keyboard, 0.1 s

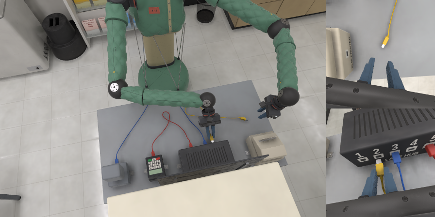R 209 1186 374, 14 70 -70, -98 0 -19, 16. L 475 1124 475, -26 97 2, 7 0 100, 28. Base. Camera 2096, -4 91 42, 100 5 0

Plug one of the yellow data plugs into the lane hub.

R> d1 s3 x16
